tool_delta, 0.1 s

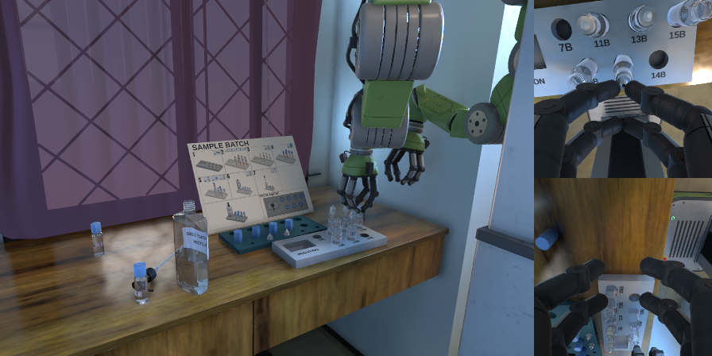R 427 286 1107, -17 98 -11, 53 -1 -85, 30, tips 18 -23 146, 18 23 146, -18 23 147, -18 -23 147. L 254 327 953, 0 100 0, 93 0 36, 3, tips 18 9 145, 18 -10 145, -18 -8 144, -18 8 144. Base. Camera 1206, 0 25 97, 100 -1 0

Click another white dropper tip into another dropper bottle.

R500501500500500500499t500500500i500500500m500500500r500500500 L509486480500500498519t500511501i500490501m500488501r500512501
